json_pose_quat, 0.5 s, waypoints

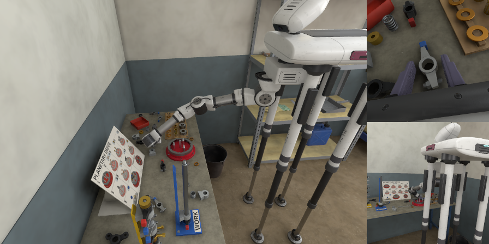R 894 -75 18, 6 -81 -59, -100 -7 0, 46. Base. Camera 590 980 845, 8 -84 -54, -100 -7 -3
{"arm": {"position": [0.894, -0.075, 0.018], "rotation": [0.309, 0.652, -0.607, 0.333], "gripper": 0.046}, "base": [0.000, 0.000, 0.000]}

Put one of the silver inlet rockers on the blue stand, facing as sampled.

{"arm": {"position": [0.894, -0.075, 0.021], "rotation": [0.309, 0.652, -0.607, 0.334], "gripper": 0.019}}
